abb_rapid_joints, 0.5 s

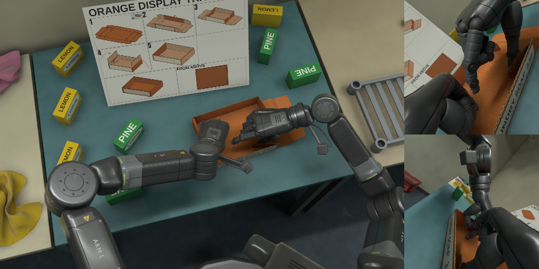R joints 47 36 -30 92 107 -74 -61, 489 -109 831, 2 49 -87, 2 87 49, 51, tips 14 2 124, 15 91 125, 6 44 74, -10 40 66, -22 39 60. L joints 105 18 -114 105 43 -53 84, 516 -36 795, 10 -5 -99, -89 44 -11, 0, tips 21 -44 81, 17 -46 124, 6 -43 74, -10 -40 66, -22 -39 60. Torso joints 192. Base. Camera 104 102 1939, 36 -8 -93, -20 -98 1
T_ROB_R: MoveAbsJ [46.6,36.5,-29.6,91.6,106.5,-74.2,-60.9], vmax, fine, tool0;
T_ROB_R: g_MoveTo 50.9;
T_ROB_R: Set_thumb [14.1,1.6,124.2];
T_ROB_R: Set_index [15.4,91.4,125.2];
T_ROB_R: Set_middle [6.1,43.6,74.2];
T_ROB_R: Set_ring [-10.2,40.3,66.0];
T_ROB_R: Set_little [-21.6,39.1,59.8];
T_ROB_L: MoveAbsJ [104.9,18.5,-113.7,104.9,43.0,-52.8,83.8], vmax, fine, tool0;
T_ROB_L: g_MoveTo 0.0;
T_ROB_L: Set_thumb [21.2,-43.7,80.5];
T_ROB_L: Set_index [17.4,-46.3,124.0];
T_ROB_L: Set_middle [6.1,-43.4,74.1];
T_ROB_L: Set_ring [-10.1,-40.5,66.3];
T_ROB_L: Set_little [-22.5,-39.2,59.8];
Set_torso [192.5];
Set_base [0.0,0.0,0.0];

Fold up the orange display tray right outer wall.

T_ROB_R: MoveAbsJ [58.9,38.0,-31.3,78.6,105.1,-85.9,-62.9], vmax, fine, tool0;
T_ROB_R: g_MoveTo 33.2;
T_ROB_R: Set_thumb [15.6,14.0,108.9];
T_ROB_R: Set_index [15.4,79.8,110.2];
T_ROB_R: Set_middle [6.1,43.6,73.5];
T_ROB_R: Set_little [-21.6,39.2,59.2];
T_ROB_L: MoveAbsJ [103.6,17.9,-114.6,104.0,42.6,-52.5,83.9], vmax, fine, tool0;
T_ROB_L: g_MoveTo 0.3;
T_ROB_L: Set_thumb [21.8,-44.7,81.2];
T_ROB_L: Set_index [14.4,-64.3,128.0];
T_ROB_L: Set_middle [6.1,-43.4,74.0];
T_ROB_L: Set_ring [-10.1,-39.7,66.5];
T_ROB_L: Set_little [-22.4,-39.2,59.7];
Set_torso [191.6];
